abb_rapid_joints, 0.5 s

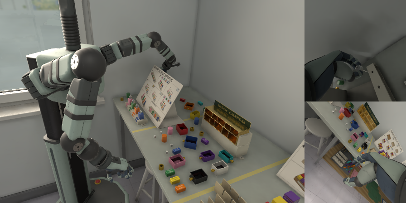R joints 119 10 -30 127 -57 18 -76, 383 -239 100, 0 -1 -100, 74 68 -1, 48, tips 13 9 105, 20 69 105, 6 70 105, -8 33 55. L joints 114 42 -42 67 18 -45 83, 245 720 143, 0 0 -100, 86 -51 1, 12, tips 12 -27 104, 20 -51 105, 5 -52 104, -8 -34 51. Torso joints 813. Base. Camera 678 -714 708, -30 84 -46, 94 35 2
T_ROB_R: MoveAbsJ [119.1,9.5,-30.2,127.5,-57.5,17.8,-76.0], vmax, fine, tool0;
T_ROB_R: g_MoveTo 47.9;
T_ROB_R: Set_thumb [12.9,8.8,104.6];
T_ROB_R: Set_index [20.4,69.0,105.4];
T_ROB_R: Set_middle [5.8,69.7,105.5];
T_ROB_R: Set_ring [-8.4,33.5,55.1];
T_ROB_L: MoveAbsJ [114.2,42.2,-42.0,66.9,17.7,-44.8,83.1], vmax, fine, tool0;
T_ROB_L: g_MoveTo 12.1;
T_ROB_L: Set_thumb [12.0,-26.9,103.8];
T_ROB_L: Set_index [20.2,-51.4,105.4];
T_ROB_L: Set_middle [5.3,-51.7,104.0];
T_ROB_L: Set_ring [-8.1,-33.8,50.6];
Set_torso [812.8];
Set_base [0.0,0.0,0.0];

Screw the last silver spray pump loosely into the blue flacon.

T_ROB_R: MoveAbsJ [119.1,9.6,-30.2,127.5,-57.5,17.8,-76.0], vmax, fine, tool0;
T_ROB_R: g_MoveTo 48.4;
T_ROB_R: Set_thumb [13.0,8.9,104.6];
T_ROB_R: Set_index [20.3,68.4,105.4];
T_ROB_R: Set_middle [5.8,69.8,105.5];
T_ROB_R: Set_ring [-8.4,33.6,54.9];
T_ROB_L: MoveAbsJ [121.2,34.4,-43.5,71.9,8.5,-44.8,65.7], vmax, fine, tool0;
T_ROB_L: g_MoveTo 0.0;
T_ROB_L: Set_thumb [14.0,-36.7,101.0];
T_ROB_L: Set_index [19.0,-43.7,103.6];
T_ROB_L: Set_middle [5.2,-48.0,103.1];
T_ROB_L: Set_ring [-8.1,-33.8,48.6];
